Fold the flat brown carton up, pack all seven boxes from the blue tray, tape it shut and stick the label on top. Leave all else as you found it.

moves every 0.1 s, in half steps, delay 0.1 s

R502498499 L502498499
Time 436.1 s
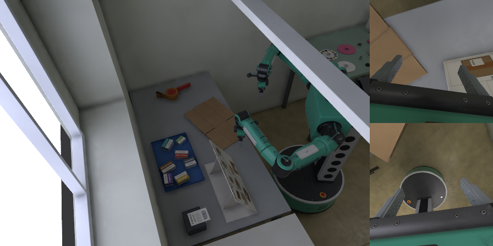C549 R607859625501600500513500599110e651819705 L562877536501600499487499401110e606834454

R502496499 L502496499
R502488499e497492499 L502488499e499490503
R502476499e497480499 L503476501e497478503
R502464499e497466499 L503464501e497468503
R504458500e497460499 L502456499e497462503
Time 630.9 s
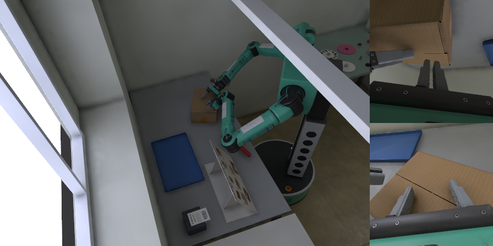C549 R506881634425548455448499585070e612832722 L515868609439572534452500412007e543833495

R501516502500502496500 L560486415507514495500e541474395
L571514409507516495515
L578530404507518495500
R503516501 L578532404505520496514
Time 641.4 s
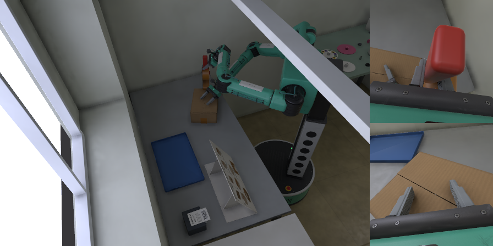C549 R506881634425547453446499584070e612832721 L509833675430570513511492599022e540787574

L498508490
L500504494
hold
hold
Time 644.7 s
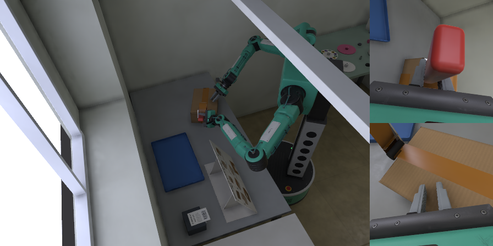C549 R522881636434564462450499587020e614823727 L497852569436540566507418556022e569809449

L500532506511500500500
L501530508508500499500
L501528508508500499500
L502524510
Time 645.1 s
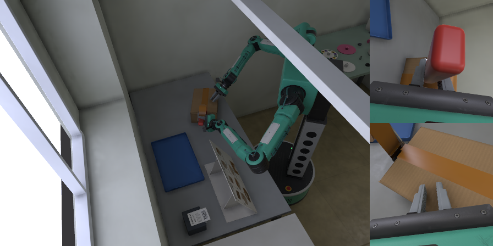C549 R522881636434564462450499587020e614823727 L497860569436537567506415552022e569814450

L504520509
L502510510
hold
hold
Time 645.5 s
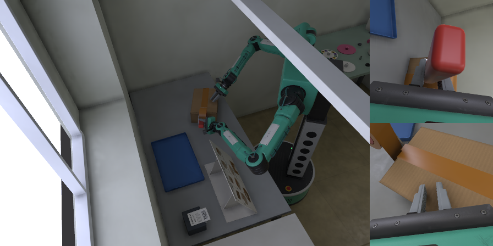C549 R522881636434564462450499587020e614823727 L497864569436537567506415552022e569817451

hold
L504472531490500502500
L505450554469500504500e442468539
L505440571457500505500
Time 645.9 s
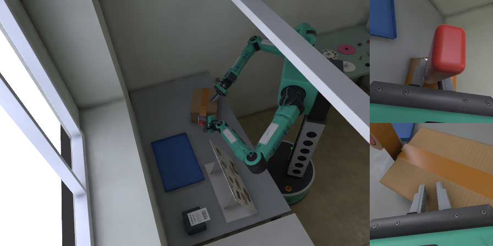C549 R522881636434565462450499587020e614823727 L497860573435544562507423563022e564813454

L505450571458502502500
L503466550475504502500
L503482524494504500500
hold
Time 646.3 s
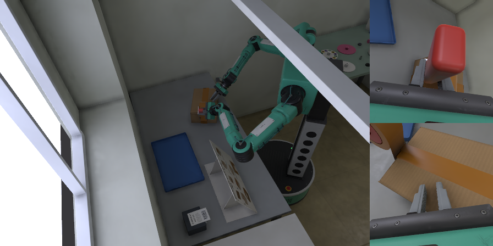C549 R522881636434564462450500587020e614823727 L498854582434557549509441580022e553807464

hold
R509494516 L499482477
R515460533502500495527 L496466448
R524436553501500497500 L494446433
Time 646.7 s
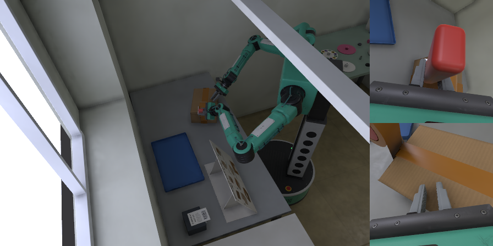C549 R523879639435566463450500587023e615819729 L497851577435556552509439578022e557805459

R537438569501500497540 L501424444
R544450588502500499525e570438549 L502394469
R541460591500500500500e572438544 L503378492
R527478560e547462526 L503416503
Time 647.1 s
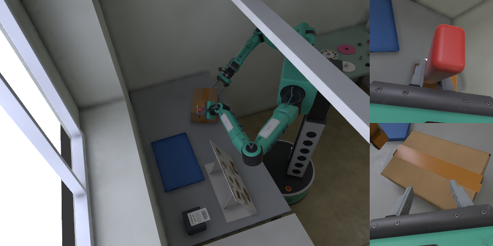C549 R531867655435566463451500587070e629807739 L497832569435556552510439578022e563797453

Re516488508 L502466504
hold
hold
L504496498
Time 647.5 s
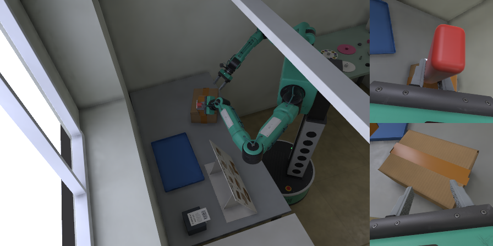C549 R531867658435567463451500587070e632805740 L496828570435556551509439578022e563795453

R504498500
R507498501
hold
hold
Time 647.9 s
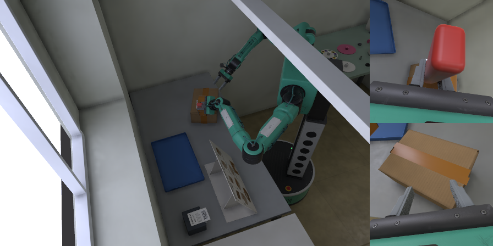C549 R532866658435567463451500587070e632805741 L496828570435556551510439578022e563795453

R502498499
hold
hold
B503499497
B511498486
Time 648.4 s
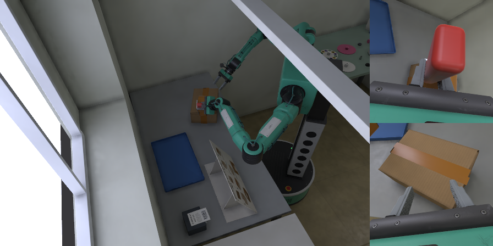C549 R532866658435567463451500587070e632805741 L496828570435556552510439578022e562795453

B523495472
B535492458
L495502509 B545488447
B551486439
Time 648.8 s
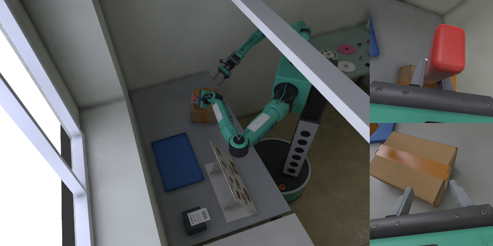C549 R530867679431567471461500592070e638805750 L484828596441556558518439577022e537795473

B554485434
B553486435
L509492496 B550487439
B543489447
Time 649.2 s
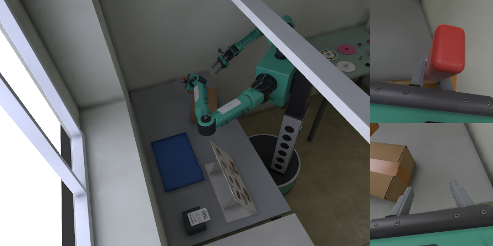C549 R531867716427567484478500598070e651805765 L471828642453556568532439572022e500795511

B534492458
B523494471
B511497487
hold
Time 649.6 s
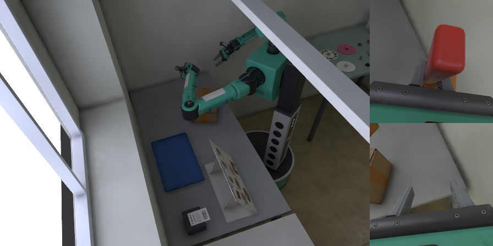C549 R535867733426567490487500599070e659805772 L468829665459556572538439569022e486795531

hold
hold
hold
hold
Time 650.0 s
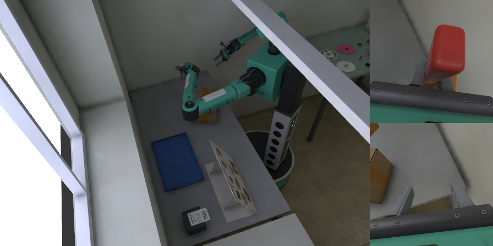C549 R535866732426567490487500599070e659805771 L468828664459556572538439569022e486795531

hold
hold
hold
hold
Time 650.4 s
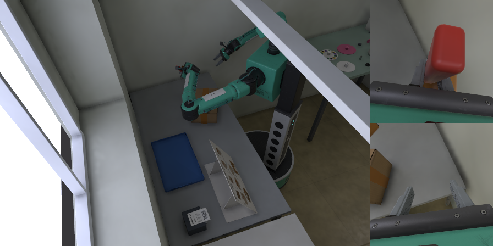C549 R535866732426567490487500599070e658805771 L468828664459556572538439569022e486795531

hold
L500518511505480476500
L498538520508462451500
L493550526509450442500
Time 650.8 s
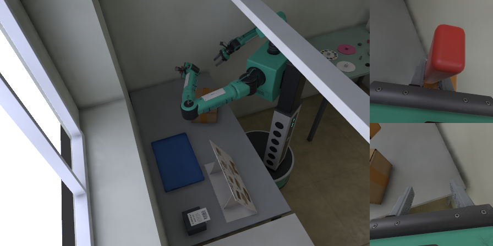C549 R535866732426567490487500599070e658805771 L468833666459561568518432571022e484797535

L493548526508448445500
L495548524507444448500
L496548523507442448500
L496546523507440454500
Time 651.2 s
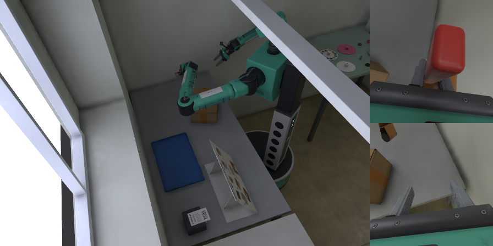C549 R535866732426567490487500599070e658805771 L466844672460574554464434565022e479802549

L496546523507438458500e485520569
L495544524506434461500
L495544524505432465500
L495546524508430471500
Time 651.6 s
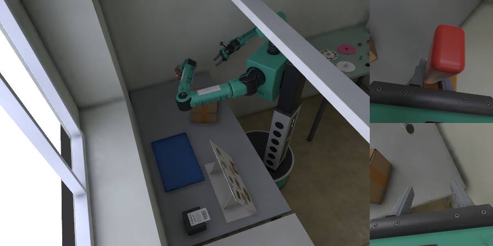C549 R535867732426567490487500599070e658805771 L464854677460585536422448536022e477806563

L495544524507428475500
L494544522507428480500
L494542522509428485500
L494544522510426492500e509532574
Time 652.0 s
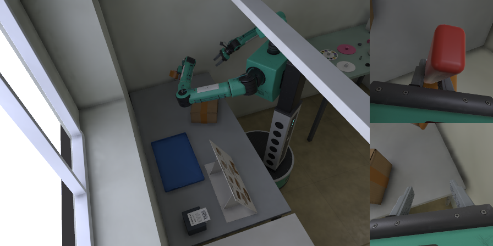C549 R535867732426567490487500599070e659805771 L463864682459590517409461488022e477814578

L492544523509424496500e512530577
L492542523512424502500
L492542523514426507500
L492542523515428511500
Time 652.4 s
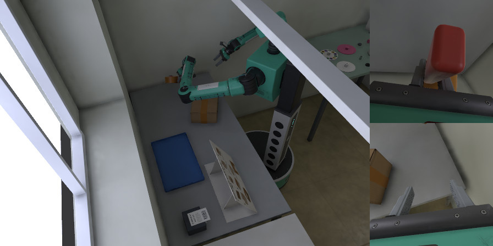C549 R535867733426567490487500599070e659805771 L461874687455589499430463439022e481821593

L491540525517428515500
L491540525519430520500
L491540525519432525500e535534570
L490540523522432528500e537532571
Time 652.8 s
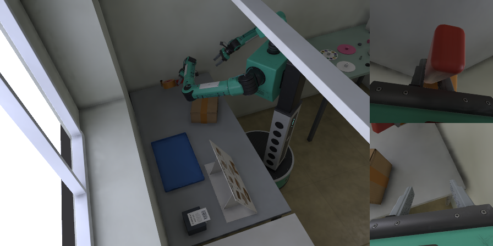C549 R535866733426567490487500599070e659805771 L459884692449584484475467409022e487829607

L490540523524434531500e540532568
L490542523527436534500e545534568
L491540525530442536500e547532567
L492540523527450534500e546526561
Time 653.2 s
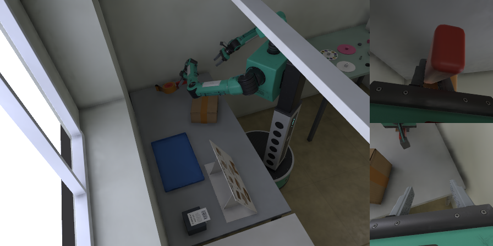C549 R535866733426567490487500599070e659805771 L457893698442576472525485404022e496836620

L492540516523460530500
L495542509515474520500
L497540503
L501544497502498504500
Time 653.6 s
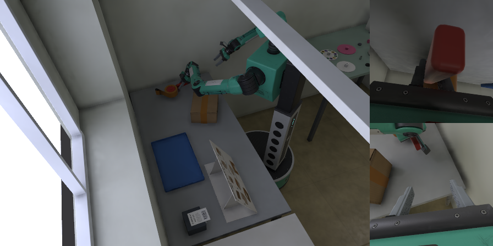C549 R535867733426567490487500599070e659805771 L456903701438572469545500411022e503841627

L501540497499500503528
L500524496497500503500
hold
hold
